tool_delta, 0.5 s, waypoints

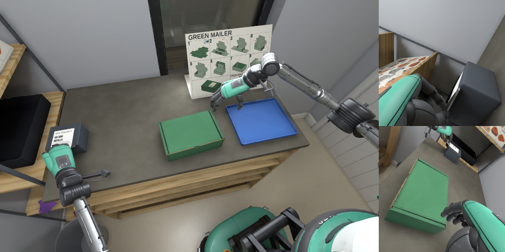R 156 546 447, 0 100 0, -100 0 -4, 87, tips 15 -4 125, 21 98 125, 4 98 125, -12 98 122, -27 95 107. L -476 596 268, -71 61 36, 17 64 -75, 0, tips 15 -40 123, 16 -57 125, 7 -44 71, -9 -40 63, -21 -39 57. Base. Camera 679, 1 84 55, 100 -1 0

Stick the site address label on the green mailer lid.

R500500500500500500499t500500499i500500500m500500500r500500500l499503498 L480497457499500500500t501497500i501508498m500500494r500499495l500499497 B500500500
